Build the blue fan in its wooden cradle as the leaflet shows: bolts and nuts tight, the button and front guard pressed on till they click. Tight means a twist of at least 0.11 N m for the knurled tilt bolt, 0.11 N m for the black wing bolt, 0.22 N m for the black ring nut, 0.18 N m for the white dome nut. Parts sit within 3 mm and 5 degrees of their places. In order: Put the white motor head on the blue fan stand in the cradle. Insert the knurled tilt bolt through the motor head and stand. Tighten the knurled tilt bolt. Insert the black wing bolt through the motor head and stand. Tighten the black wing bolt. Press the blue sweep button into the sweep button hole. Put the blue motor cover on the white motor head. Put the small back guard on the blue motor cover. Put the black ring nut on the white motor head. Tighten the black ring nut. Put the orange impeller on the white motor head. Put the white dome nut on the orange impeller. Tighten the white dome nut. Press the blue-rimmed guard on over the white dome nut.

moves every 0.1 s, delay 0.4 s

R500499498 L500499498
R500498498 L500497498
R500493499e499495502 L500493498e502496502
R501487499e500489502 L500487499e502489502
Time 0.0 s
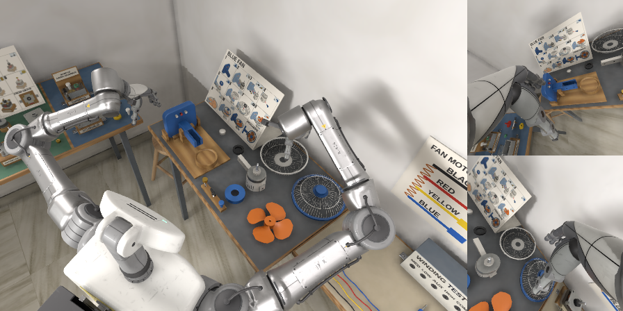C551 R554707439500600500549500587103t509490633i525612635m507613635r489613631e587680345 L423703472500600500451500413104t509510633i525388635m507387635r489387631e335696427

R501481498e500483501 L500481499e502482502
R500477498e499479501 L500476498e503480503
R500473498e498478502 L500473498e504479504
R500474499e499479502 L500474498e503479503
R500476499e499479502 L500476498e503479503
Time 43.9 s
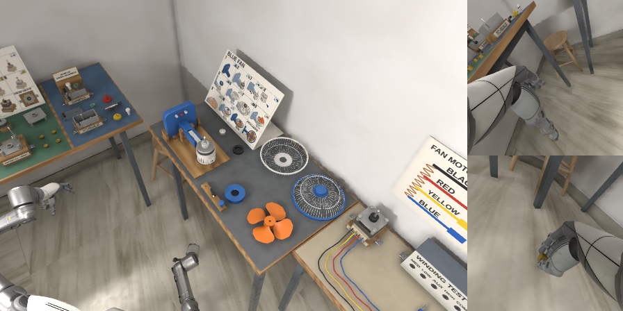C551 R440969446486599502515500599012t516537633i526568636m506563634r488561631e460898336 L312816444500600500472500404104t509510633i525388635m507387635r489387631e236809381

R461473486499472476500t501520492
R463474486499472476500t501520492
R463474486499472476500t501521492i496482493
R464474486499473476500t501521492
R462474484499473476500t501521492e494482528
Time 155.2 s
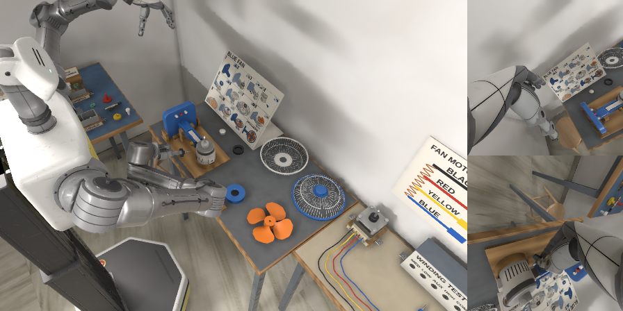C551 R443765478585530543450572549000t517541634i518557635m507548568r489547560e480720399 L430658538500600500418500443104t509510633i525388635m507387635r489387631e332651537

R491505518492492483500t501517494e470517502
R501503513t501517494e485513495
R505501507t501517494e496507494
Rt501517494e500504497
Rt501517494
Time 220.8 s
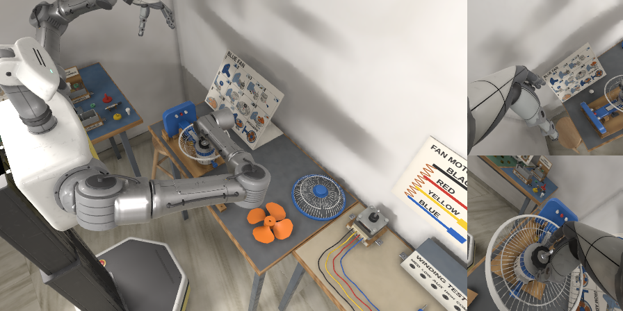C551 R474753481502600500425502566037t513514634i517587635m507548568r488547560e513682383 L430658538500600500418500443104t509510633i525388635m507387635r489387631e331650537

R498498498499443501500t501507500
R498498498499458500500t501505500
R498498498499479499500t500502500i501494500m500500501r500499500
Rt500505499i501489499m500500497r500500497
R500499497499503500500t500508499i501487499e498496502
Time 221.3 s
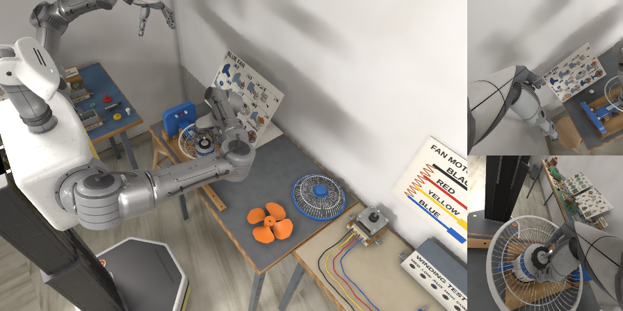C551 R474753481500600502403500475033t513517634i516587635m507547578r489544570e500682406 L430658539500600500418500443104t509510633i525388635m507387635r489387631e331650537

R500499497500522500500t500509499m500500496r500500497
R500499498500543499500t501511499i501489499m500500497r500500497
R501499498500555500500t501513498m500500497r500500497e532505452
R502499497501559500500t501513498m500500497r500500497
R501500497501556501500t501512498i501489498m500500497r500501497
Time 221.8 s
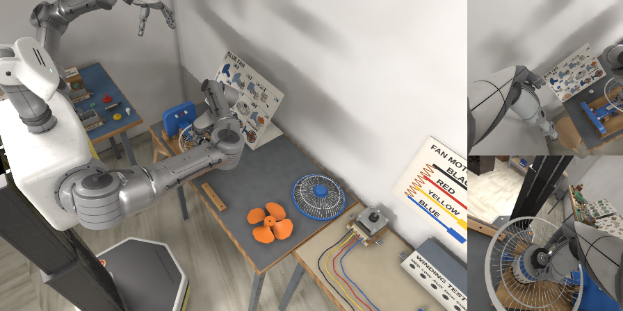C551 R473753481500600500405500469029t513519634i517581635m507547577r489544568e498681408 L430658538500600500418500443104t509510633i525388635m507387635r489387631e332650537

R500500498502552501500t501511498i501487498m500500497r500501497
R500500498502548501500t500510498m500500497r500501497
R499500497502547500500t501510498m500500497e506519471
R499500497501547500500t501511498m500500497r500501498
R498500497501551500500t501511498m500501498
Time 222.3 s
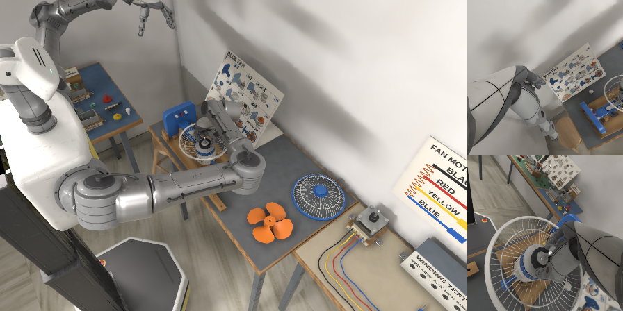C551 R474753481502600498420502560028t514520634i517582635m507548572r489544563e512681386 L430658538500600500418500443104t509510633i525388635m507387635r489387631e331650537

R499500498502556500500t500511498r500502499
R499499498502559499500t500510499
R499499498501559499500t500511499
R499500499500560499500t500510499
R499500499500558499500t501509499i501489499
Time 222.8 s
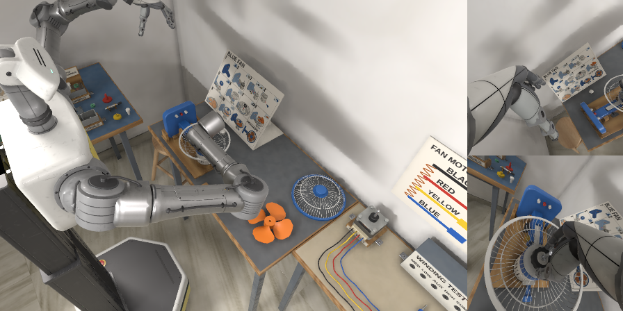C551 R474753481500600498495502600028t514520634i516582635m506548568r489546560e510699375 L430658538500600500418500443104t509510633i525388635m507387635r489387631e331651537

R499499498500539498500t500504499i500496499
R499499498500513498500t500501500i500501500e490503513
R500500499499483499500t500500499i500501500
R500499499500459500500t500499500i500501500
R500499498500446500500i500501500e538467470
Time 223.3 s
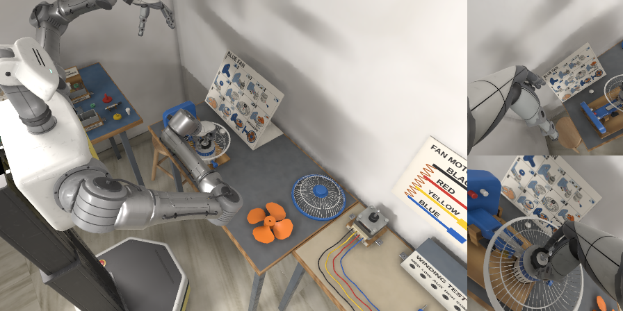C551 R473753481499600500578501562029t513519634i517582636m506549568r489547560e492719385 L429658539500600500418500443104t509510633i525388635m507387635r489387631e332651537

R499499498500442500500t499498500i500502500
R499498499501441501500t499497500i500504500
R499498499501441502500
R499498498501446502500
R500497499500450502500t500499500i500499500
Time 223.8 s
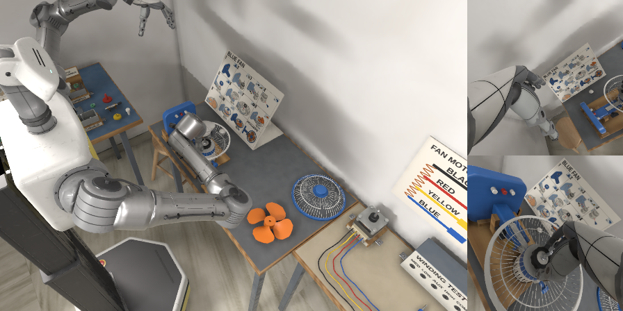C551 R474753481502600498524501597033t513518634i516585635m506549568r489547560e505706376 L430658538500600500418500443104t509510633i525388635m507387635r489387631e331650537

R501497499500453502500i500499500
R500497500500454501500
R498497499500454501500
R498497499500450502500
R498498498500445502500t500499500i500499500m500498510r500497508
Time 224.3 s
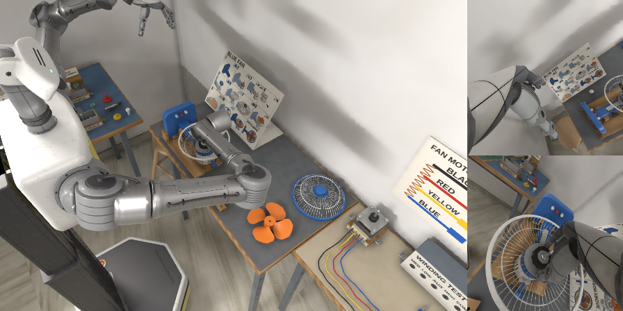C551 R474753481502600499435502576037t513515634i516587635m506549568r489547560e514679382 L430658538500600500418500443104t509510633i525388635m507387635r489387631e331650537

R497498498499442501500t501503500i500496500m500498512r500496511
R497499498499443500500t501506500i500499500
R497498498499458500500t501505500e468496542
R498499498499479500500t500501500i501496500m500501501r500501500
R500498497t500505499i501490499m500500497r500501497
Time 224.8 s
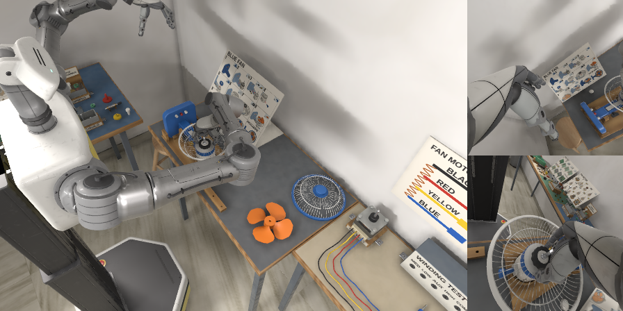C551 R474753481500600501400500495035t513515634i516587636m506546576r489544567e504681401 L430658538500600500418500443104t509510633i525388635m507387635r489387631e331650537

R500499497500503499500t500509499i501487499r500500497
R500499498500522499500t500509499m500500496r500500497
R500499498500543499500t501511498i501489498m501500496r500500497e527503466
R501499498500555500500t501512498i501489498r500500497
R501499497501559501500t501512498m500500497r500500497e532499451
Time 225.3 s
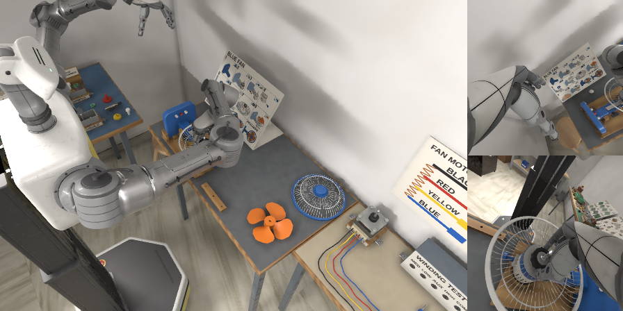C551 R473753481500600501409500459029t513519634i517582635m506547578r489544568e497680411 L430658538500600500418500443104t509510633i525388635m507387635r489387631e332650537

R501499497501556501500t500511499m500500497r500501497
R501499497502550500500t500511499i500487499m500500497r500501497
R500499498502547500500t500510499m500500497r500501497
R499499498502545501500t500509498i501486498m500500497r500501498e508513472
R498500497502544501500t500510499
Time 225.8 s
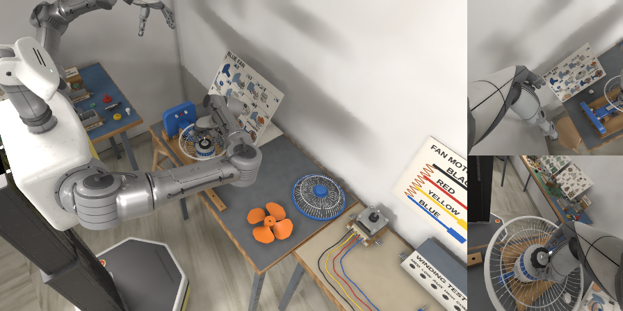C551 R474753481502600498410502544028t514520634i517583635m507547573r489544564e511679390 L430658538500600500418500443104t509510633i525388635m507387635r489387631e331650537

R498500497502548500500t500510498m500501498r500502499
R499500498502555500500t500511498i501488498
R499500498502559499500t500511498m500501499
R498499498501560499500t500510498i501487498
R499499499501559499500t500510499
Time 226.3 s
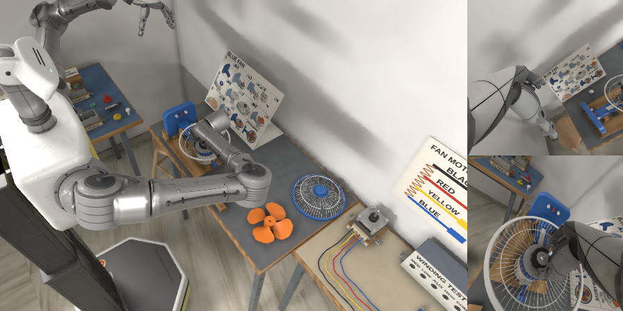C551 R474753481501600498471502596028t514520634i517582636m507548569r489546561e514687377 L430658538500600500418500443104t509510633i525388635m507387635r489387631e331650537

R499499499500559499500t500510499e461534536
R499499499500545499500t500510499
R498499498500523498500t500511498
R499499498t500511498
Rt500511498
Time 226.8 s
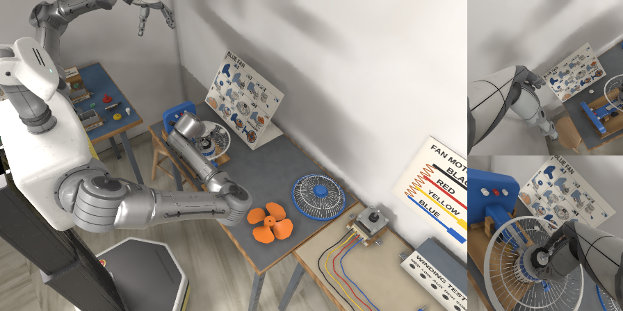C551 R474753481499600500568501573029t514520634i517582635m507549568r489547560e498713383 L430658538500600500418500443104t509510633i525388635m507387635r489387631e331650537

Rt500511498
Rt500510498i501488498
R500499499500499500500t500505499i500494499
R500499499500497500500t500500501i500501500
R500499499500482500500t500499500
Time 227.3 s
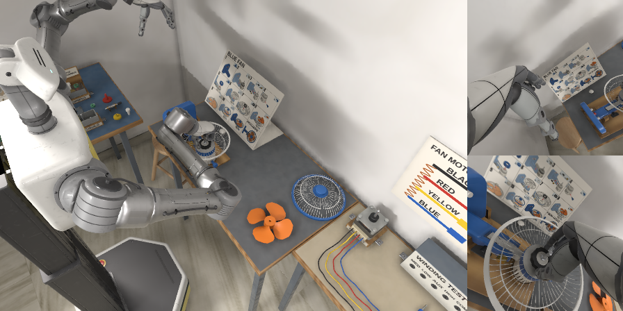C551 R473753481500600500581500558029t514520634i517582635m507549568r489547560e493716387 L430658538500600500418500443104t509510633i525388635m507387635r489387631e332651537

R500499499500462500500i500501500e528478477
R500499498500447500500t500499500i500501500
R500499498500442501500t500499500i500502500
R499499498500442501500t499497500i500504500e532454482
R498498499501442502500
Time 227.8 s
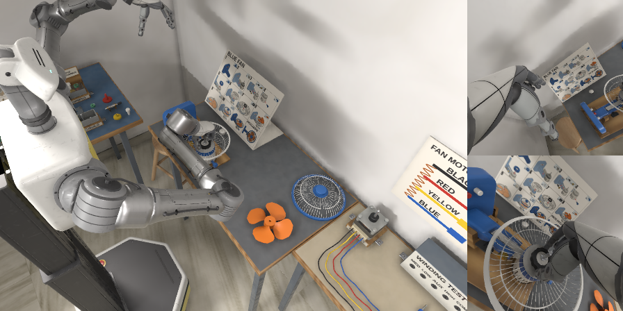C551 R473753481501600499563500577032t513518634i517583635m507549567r489547560e499712383 L429658538500600500418500443104t509510633i525388635m507387635r489387631e332651537

R499498499501446502500i500502500
R500498499501451502500
R501498499500456502500i500499500e503451527
R501498499500457501500
R499498499500456501500e487510525
